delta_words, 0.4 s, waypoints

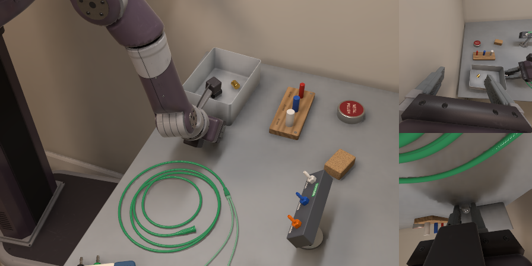R 1 825 833, 31 72 62, -89 -1 46, 26. L -21 568 1081, 75 63 -21, -43 22 -88, 94. Camera 843, -3 71 70, 100 4 0

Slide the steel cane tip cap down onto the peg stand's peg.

R left 1 near 1 tipaway 5 tipright 3 L right 0 tipaway 0
